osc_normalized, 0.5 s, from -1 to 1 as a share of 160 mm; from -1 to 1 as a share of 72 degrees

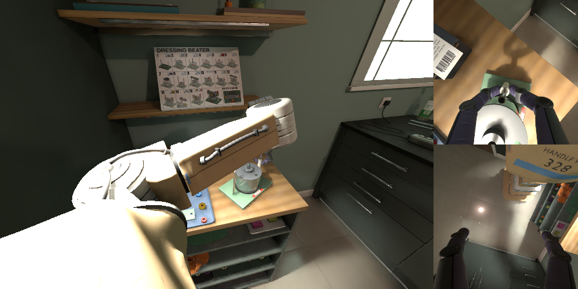R 256 -203 426, 0 0 -100, 0 100 0, 126, tips 0 -74 146, 0 74 147. L 533 500 112, 29 18 -94, 46 -89 -2, 11, tips 0 13 146, 0 -15 146. Base. Head 61 31. Camera 63 79 567, 42 75 -52, 87 -49 0

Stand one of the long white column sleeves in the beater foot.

[0.000, 0.000, 0.000, 0.000, 0.000, 0.000, -1.00, 0.000, 0.000, 0.000, 0.000, 0.000, 0.000, 0.000, 0.000, 0.000, 0.000, 0.000, 0.000, 0.65, 0.000, 0.042, 0.003, 0.000, -0.036, 0.004, 0.000, 0.000, 0.000, 0.000, 0.000]
